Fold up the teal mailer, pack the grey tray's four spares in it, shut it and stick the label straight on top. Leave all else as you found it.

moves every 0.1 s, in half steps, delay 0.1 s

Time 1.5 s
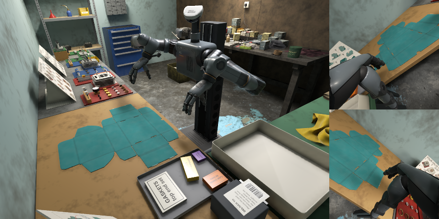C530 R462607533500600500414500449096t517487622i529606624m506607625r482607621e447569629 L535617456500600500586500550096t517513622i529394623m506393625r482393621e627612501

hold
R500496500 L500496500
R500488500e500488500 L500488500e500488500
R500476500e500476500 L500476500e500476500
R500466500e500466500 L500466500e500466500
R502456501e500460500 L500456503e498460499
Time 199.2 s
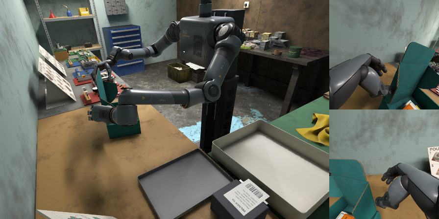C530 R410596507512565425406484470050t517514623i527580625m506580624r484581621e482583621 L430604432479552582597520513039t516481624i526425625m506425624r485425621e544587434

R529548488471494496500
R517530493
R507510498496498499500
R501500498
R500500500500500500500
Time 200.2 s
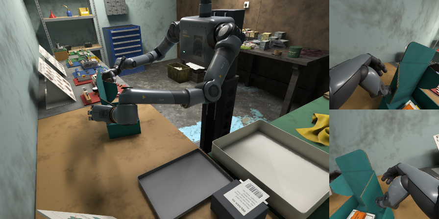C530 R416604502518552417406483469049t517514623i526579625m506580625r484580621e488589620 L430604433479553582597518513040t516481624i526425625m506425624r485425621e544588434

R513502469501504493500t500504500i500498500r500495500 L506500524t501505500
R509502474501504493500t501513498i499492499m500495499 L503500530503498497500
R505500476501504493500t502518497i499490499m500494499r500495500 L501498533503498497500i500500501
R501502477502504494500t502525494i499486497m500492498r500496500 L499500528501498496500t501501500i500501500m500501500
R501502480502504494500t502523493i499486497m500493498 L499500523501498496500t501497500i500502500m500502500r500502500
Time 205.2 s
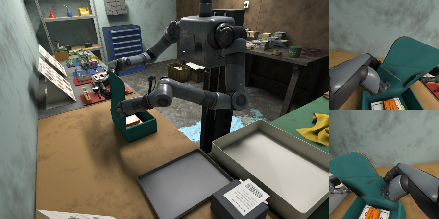C530 R428604477547552429418497443000t516540621i524556623m506558623r486559621e473588603 L452605443451553570583503556015t517468621i525438623m506435624r486435621e580606445

hold
Lt500505502i500498502m500501501r500503499
Lt500506502i500499502m500503501r500501500
Lt500506502i500501501m500504500
Rt503519492i499490496m500490494 Li500504500m500505500
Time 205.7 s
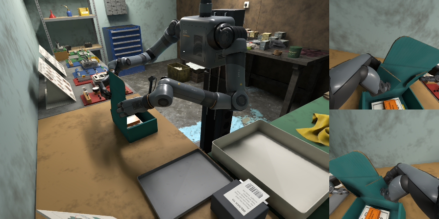C530 R428604477547552429418497443000t516540621i524556623m506558623r486559621e473588603 L452605443452553570583503555019t517472623i525436625m506436625r486435621e580606445

Li500505500m500500499r500501500
Li500505500
Lt501493499i500502499m500503499r500502499
Lt502482495i499508496m500507498r500504499
Lt503471490i499514494m500510497r500505498
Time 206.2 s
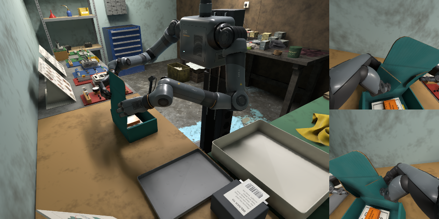C530 R428604477547552429418497443000t516540621i524556623m506558622r486559621e473588603 L452605443452553570583503555018t517473623i525439625m506437624r486436621e580606445

Lt503473489i499515493m500510496r500505498
Lt502481492i499515494m500509496r500504499
Lt502482493i499515494m500510497r500503499
Li499515494m500510496
Lt503480492i499516494m500510496
Lt503479491m500511496
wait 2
R499506504499502504500t502516493i500492497r500496499
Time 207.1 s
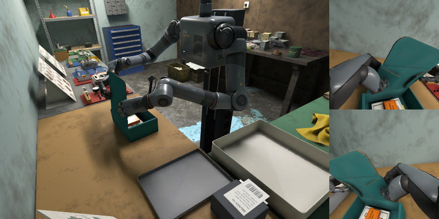C530 R428604477547552429418497443000t517540621i524556623m506558622r486559621e473588603 L452605443451553570583503556003t517463621i524444624m506442624r486440620e580606445

R499506507496500507500t501511496i500495498m500493496r500497499
R499506510495500509500t500504499i500498500m500498499r500499500
R498506509495500509500t500499500i500500499m500501500r500501500
R496504510496500510500t500498500i500500499m500501500r500502500
R496504510495498512500t499500500i500499499m500499500r500501500
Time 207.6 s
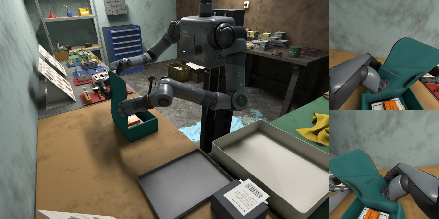C530 R428604478544552427418489443002t517540622i525558624m506559623r486559622e475589604 L452605443452553570583503555003t517463622i524445624m506443624r486440620e580606445

R498502511494496510500t500501500i500499500m500500499r500501500
R498500511495494509500t500499500i500501500m500502500r500503500
R498498511495494509500t500490500i501507500m500509500r499509500
R495496512495494509500t500493500i500502500m500506501r500504500
R493496518499494510500t500487500i501508500m500509501r499507500
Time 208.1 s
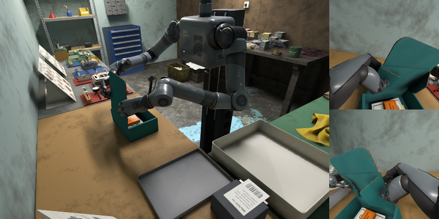C530 R428604480542552426422479441013t516534623i525564624m506563623r486564621e475588607 L452605443452553570583503555003t517463622i524445624m506443624r486440620e580606445

R489498522504494514500t500494501i500504500m500504501r500503499
R482498527511498515500t500491501i501509500m500508501r499508499
R478496528516502512500i500505500m500504500 Lt502478491m500511494r500501500
R486496519512502508500m500503500
Ri500501500
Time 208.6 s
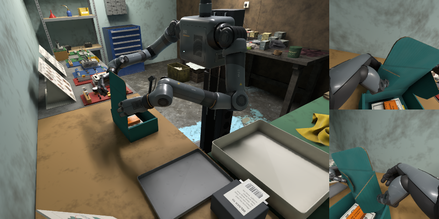C530 R424604487537562431426474437036t516521624i526574624m506574624r485573621e474584610 L452605443452553570583503555003t517463622i524445624m506443624r486440620e580606445

hold
hold
hold
hold
R485466495514504502500t500497500i500503500m500503500r500503500
R471432491529510504500
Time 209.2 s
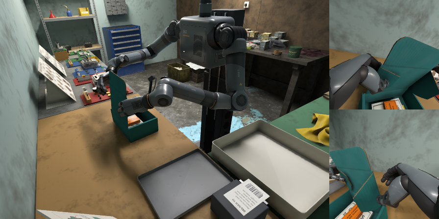C530 R423604488536564433426476437039t516519624i526574624m506575624r485575621e474583611 L452605443452553570583503555003t517463622i524445624m506443624r486440620e580606445

R466420487533512505500t500495500i500505500m500505500r500505500
R472424484532512506500t501498500i500502500m500502500r500502500
R485430471532510512500t501497500i500502500m500502500r500502500
R499436459531508516500i500501500
R509442450530504518500
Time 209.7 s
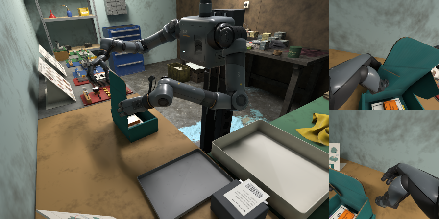C530 R416584483525584452421488439048t517515624i526579624m506579624r485579621e461572603 L452605443452553570583503556003t516463622i524445624m506443624r486440620e580606445

R519450442528504519500i500502500m500501500r500501500
R533464431527506521500t500499500m500501500
R548478423526508522500t500498500m500502500r500502500 Lt502479492r500502499
R560486419523508522500
R564490418520508523500i500501500e491474397
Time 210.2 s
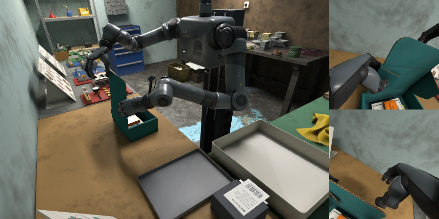C530 R424574465505597475420489441051t517513624i527581624m506581624r484581621e452563581 L452605443452553570583503556003t516463622i524445624m506443624r486440620e580606445

R565494416520510523500m500501500e499468391
R560494422520508523500
R538496451512504513500
hold
R500500503500500500500
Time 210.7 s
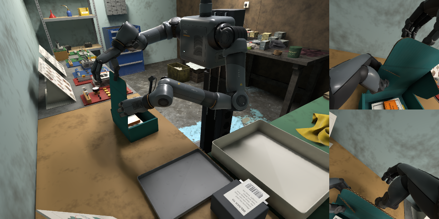C530 R437573448487599491418484444053t517512624i527581624m506582624r484582621e452555555 L452605443452553570583503555003t516463622i524445624m506443624r486441620e580605445

hold
Rt499499500
Le505496491
Lm500512493r500501500e513482469
Rt500499500 Le521468449
